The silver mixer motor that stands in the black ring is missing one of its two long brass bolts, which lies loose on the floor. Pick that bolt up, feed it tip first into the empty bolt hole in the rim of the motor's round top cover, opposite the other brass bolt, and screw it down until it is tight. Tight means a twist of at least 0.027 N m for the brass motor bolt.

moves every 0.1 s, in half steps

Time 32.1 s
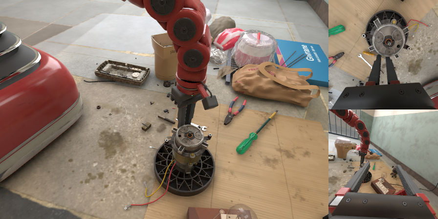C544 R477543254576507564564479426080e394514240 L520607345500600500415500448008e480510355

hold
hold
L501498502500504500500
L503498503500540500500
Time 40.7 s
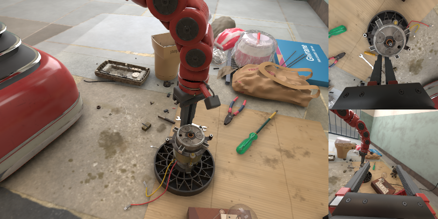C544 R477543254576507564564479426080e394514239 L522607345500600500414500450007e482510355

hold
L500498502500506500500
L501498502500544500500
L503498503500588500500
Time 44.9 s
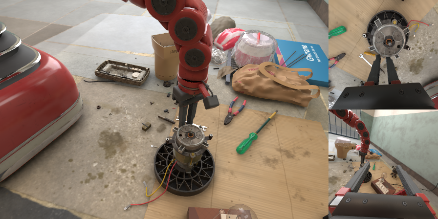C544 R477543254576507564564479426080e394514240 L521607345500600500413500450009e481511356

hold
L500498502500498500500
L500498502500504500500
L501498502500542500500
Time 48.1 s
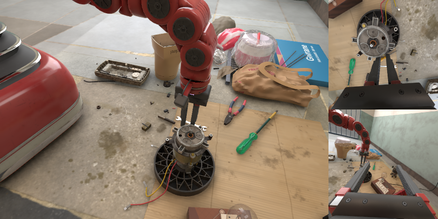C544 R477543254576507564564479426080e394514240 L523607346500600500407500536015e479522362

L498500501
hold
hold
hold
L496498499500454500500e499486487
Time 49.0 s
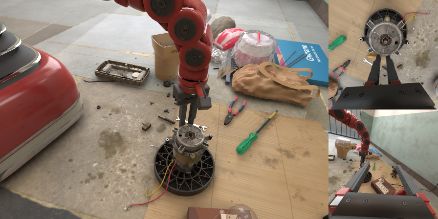C544 R478543254576507564564479426080e394514240 L521607346500600499407500463015e479514357

L494496499502444500485
L500496500502476500500
hold
L500498502500498500500
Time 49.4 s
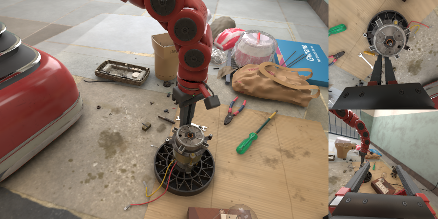C544 R477543254576507564564479426080e394514239 L521607345500600500415500448007e480511355

L500498502500504500500
L501498502500542500500
L505498503500588500500
L508498502500620500500
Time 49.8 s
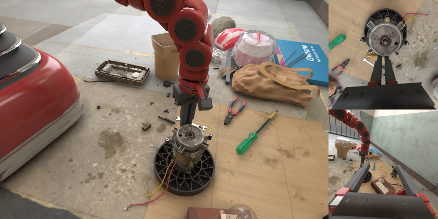C544 R477544254576507564564479426080e394514240 L522607346500600500402500479007e480513356

L506498500499626498500e491558537
L502498499498598500500
L500498498498560500510
L500498498498526500508
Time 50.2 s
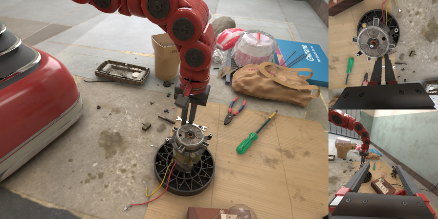C544 R477543254576507564564479426080e394514239 L522607346500600500406500534007e479521362

hold
hold
hold
hold
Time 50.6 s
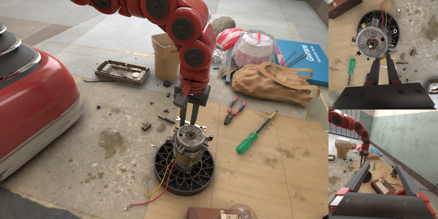C544 R477543254576507564564479426080e394514239 L523607345500600500406501535017e478522362

L498498501500494500500
L498498501500458500500
L495498503500412500500e505468474
L494498500500382500500
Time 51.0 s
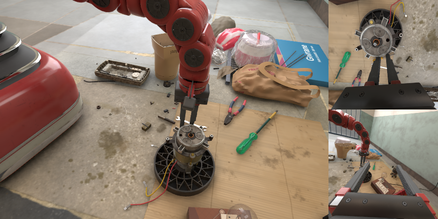C544 R477543254576507564564479426080e394514240 L522607346500600500400500502015e478520361

L492496500500376500500
L490498498500404502500
L494496499500440500485
L500496502500472500500
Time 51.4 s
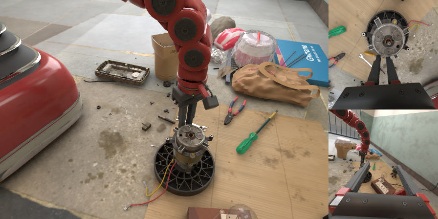C544 R477543254576507564564479426080e394514240 L521607345500600500414500450010e481511355

hold
hold
L500498502500504500500
L501498502500540500500
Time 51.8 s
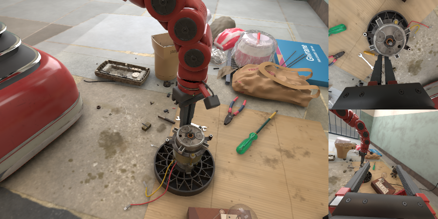C544 R477543254576507564564479426080e394514240 L521607345500600500414500449006e481511355

L505498503500584500500
L508498502500618498500
L506498500500628498500
L502498499500600500500
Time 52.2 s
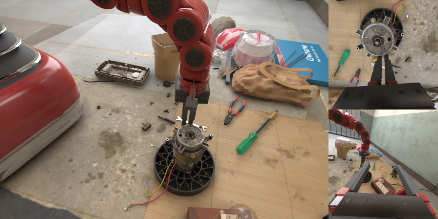C544 R478543254576507564564479426080e394514240 L522607346500600501401500517006e479518360

L500498498498562500510
L500498498498528500509
L500498498
hold
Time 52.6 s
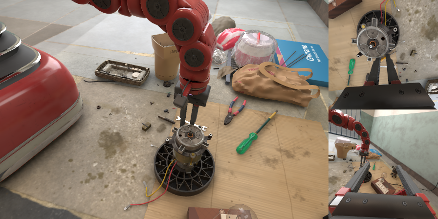C544 R477543254576507564564479426080e394514240 L522607346500600500406500535015e479521362

hold
hold
L496496501500452500500
L493496502500404500500e500472477
L492496500500376500500e500458467
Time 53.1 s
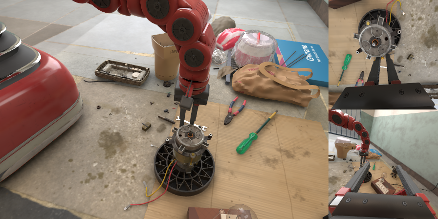C544 R477543254576507564564479426080e394514240 L522607346500600500401500510015e478520361

L492496498500376500500
L492498500500406500500
L494496499500442500485
L498496501500474500500
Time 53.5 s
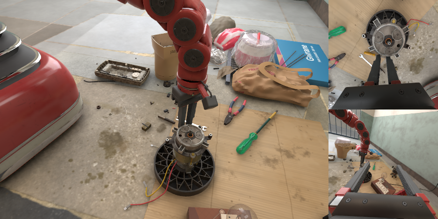C544 R477543254576507564564479426080e394514240 L521607346500600500413500450010e480511355

hold
L500496500500498500500
L500496500500502500500
L502496500500536500500
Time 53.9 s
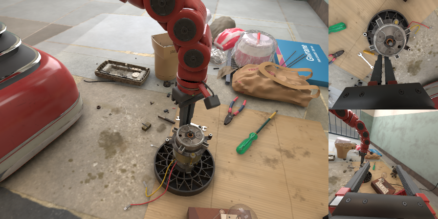C544 R477543254576507564564479426080e394514239 L521607346500600500416500446006e480511355

L504496501500580500500
L508496502498614500500
L506496501498626500500e493552537
L504496501498602500500
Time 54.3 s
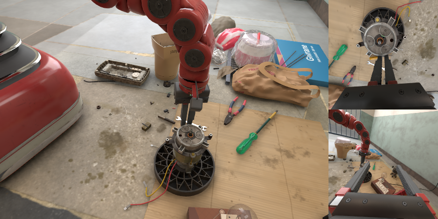C544 R477544254576507564564479426080e394514239 L522607346500600500400500504006e478519360

L500496500498566500510
L502496499498530500509
hold
L500496498500502500500
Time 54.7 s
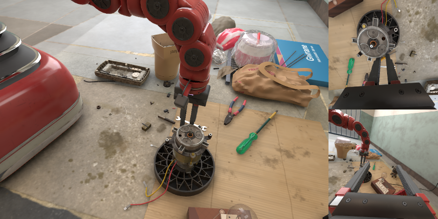C544 R477543254576507564564479426080e394514240 L522607346500600500406500533015e478521362

hold
L498498501500466500500
L495498503500420500500
L494496500500386500500e504454468
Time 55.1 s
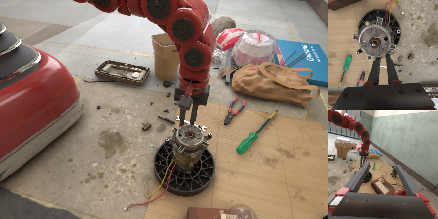C544 R477543254576507564564479426080e394514240 L522607346500600500401500514015e478520361

L492496500500376500500
L490496498500398500500
L492496498500434500485
L498498500500466500500
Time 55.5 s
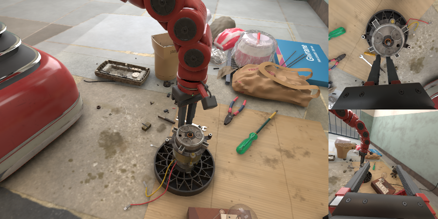C544 R477543254576507564564479426080e394514240 L521607345500600500413500451011e480511355

L500498502
hold
hold
L501498502500530500500
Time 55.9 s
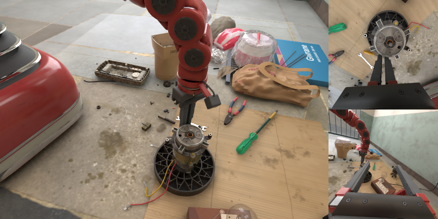C544 R477543254576507564564479426080e394514240 L521607345500600500416500446007e481510355

L503498505500576500500
L505498503500614498500
L508498502500628498500
L504498499500608498500
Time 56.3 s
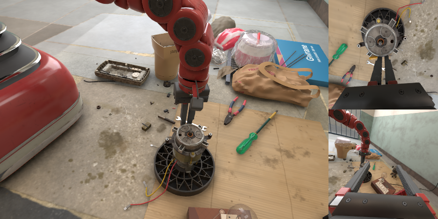C544 R478543254576507564564479426080e394514240 L522607346500600501400500501007e479517359

L502498499498570500510
L500498498498536500508
hold
hold
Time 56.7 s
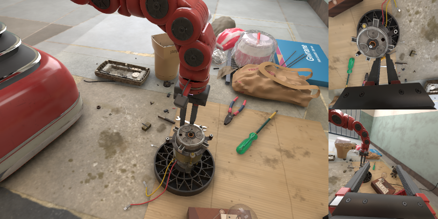C544 R477543254576507564564479426080e394514240 L522607346500600500406500533015e478521362

hold
hold
L500500502500454500500
L500500502500410502500
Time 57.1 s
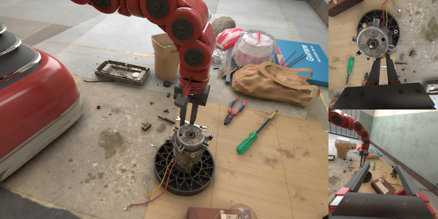C544 R477543254576507564564479426080e394514240 L522607346500600500404500527015e478521361

L500498502500380500500
L496496499500382500500
L494496499500412500500
L496496501500448500485
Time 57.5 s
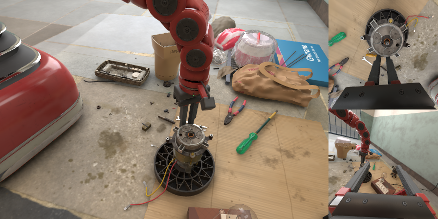C544 R477543254576507564564479426080e394514240 L522607346500600500409500459015e482511356

L498496501500478500500
hold
hold
L502498500500508500500
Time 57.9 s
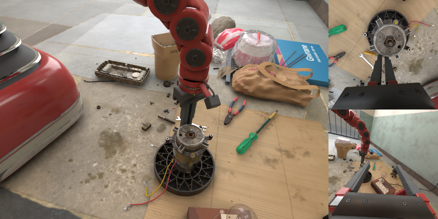C544 R477543254576507564564479426080e394514240 L522607346500600500414500450007e482510355

L504498501500548500500e493524511
L506498501500592500500
L506498501500622500500
L506498500498624500500
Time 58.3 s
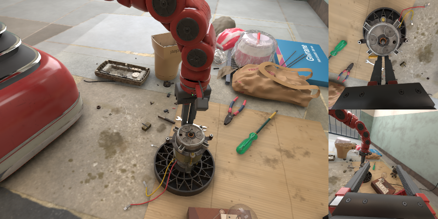C544 R477544254576507564564479426080e394514240 L523607346499600501400499494007e480516358

L502498500498592500500
L500498500498554500510
L500498498498524500508
L500498498
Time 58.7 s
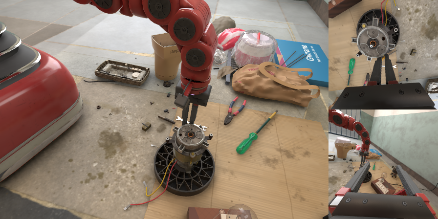C544 R477543254576507564564479426080e394514240 L523607346500600500407500537015e479522362

L500498500
L498498500500492500500
L498498501500452500500e501486490
L496498501500408500500e502470478
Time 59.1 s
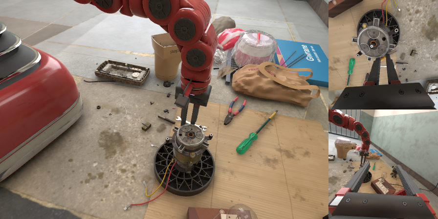C544 R477543254576507564564479426080e394514240 L523607346500600500404500529015e479521362

L494496500500380500500e509446463
L492496498500378500500
L490496499500408500500
L494498500500444500485
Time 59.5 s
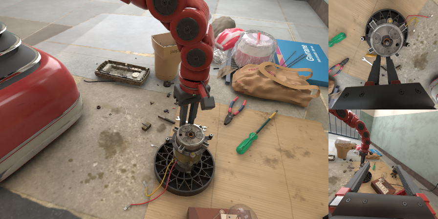C544 R477543254576507564564479426080e394514240 L522607346500600500409500460015e481511356

L498496500500476500500
hold
hold
L500498502500506500500
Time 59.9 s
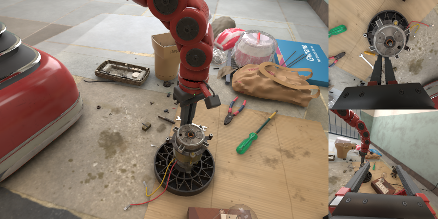C544 R477543254576507564564479426080e394514240 L522607346500600500413500450007e482510356

L501498502500542500500
L505498503500588500500e486538521
L508498502500620498500
L508498500499626498500
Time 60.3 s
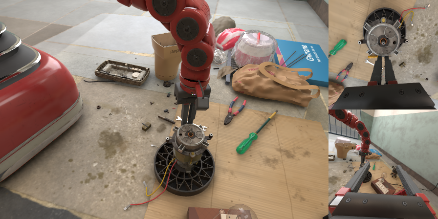C544 R477544254576507564564479426080e394514240 L523607346500600501400500492007e480516358

L504498499498596500500
L500498500498558500510
L500498500498526500508
hold
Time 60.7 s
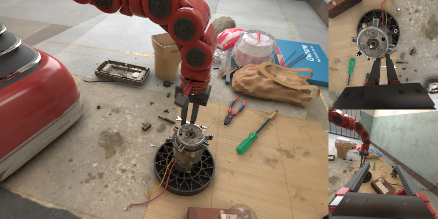C544 R477543254576507564564479426080e394514240 L523607346500600500407500537015e479522363

L500498500
hold
hold
L500498500502454500500
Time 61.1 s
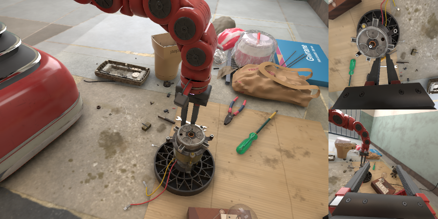C544 R477543254576507564564479426080e394514240 L523607346500600500407500537015e479522363

L500498502502408500500e512458470
L498496500500378500500
L493496502500378500500
L494496500500410498500
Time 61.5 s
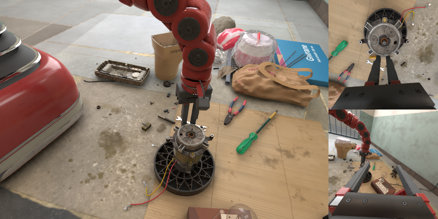C544 R477543254576507564564479426080e394514240 L523607346499600500403499474015e482513357

L496496499500448498485
L498496500500478500500
L500498502
hold
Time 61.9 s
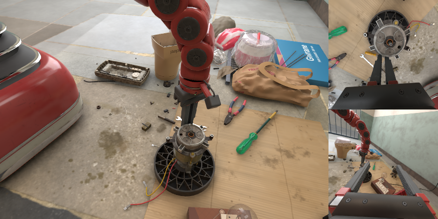C544 R477543254576507564564479426080e394514240 L522607346500600500412500452007e483510356

hold
hold
L500498500500508500500
L501498502500548500500
L505498503500592500500e490536516
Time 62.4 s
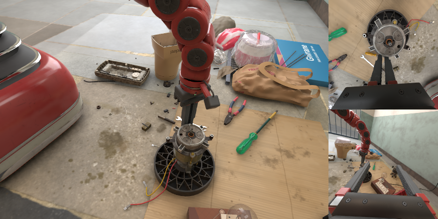C544 R477543254576507564564479426080e394514240 L522607346499600500408500460007e482511356

L506498501500622498500
L506498500500624498500
L504498499500592498500
L502498499498554500510
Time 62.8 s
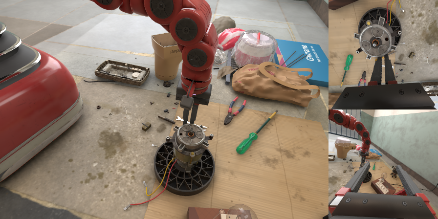C544 R477543254576507564564479426080e394514239 L523607346500600501405500530006e480520361

L502498499498524500508
L500498498
hold
hold
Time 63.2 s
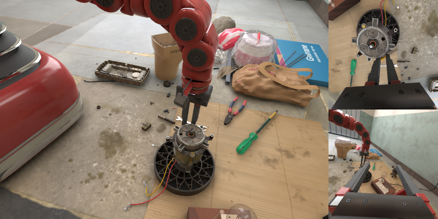C544 R477543254576507564564479426080e394514239 L524607346500600501408500540014e480521362

hold
L498498500500452500500
L496498501498406500500e506464477
L493498502498376500500
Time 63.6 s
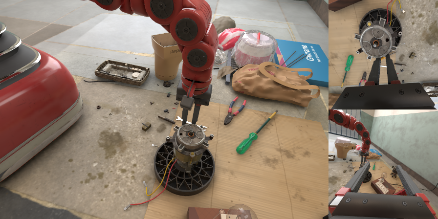C544 R477543254576507564564479426080e394514239 L524607346500600500401500515014e480518360

L489498501500378502500
L492496498500408500500
L498496501500446500485
L500496502500478500500
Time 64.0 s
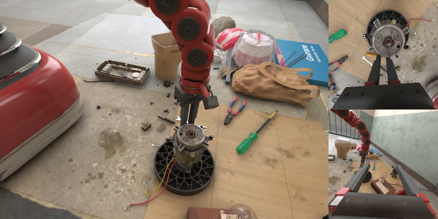C544 R477543254576507564564479426080e394514240 L522607346500600500410500456009e483510356

L500498502500492500500
hold
L500498502500504500500
L501498502500522500500
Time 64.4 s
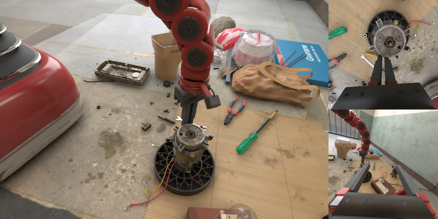C544 R477543254576507564564479426080e394514240 L522607346500600500412500453006e483510356

L501498502500542500500
L501498502500556500500
L501498502500562500500
L501498502500562500500
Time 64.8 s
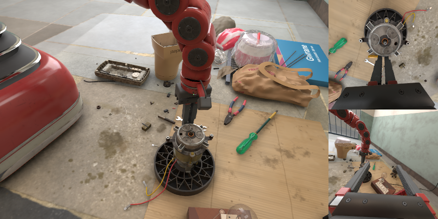C544 R477543254576507564564479426080e394514240 L523607346499600500402499482006e482512357

L502498500500558498500
L502498500500540498500
hold
hold
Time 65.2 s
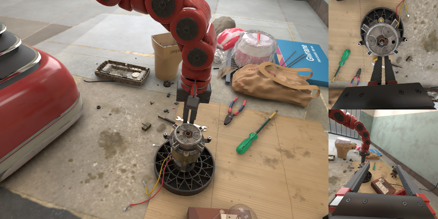C544 R477543254576507564564479426080e394514240 L523607346500600500400500509006e480517360

hold
hold
L498498500500500500510
L498498500500500500509
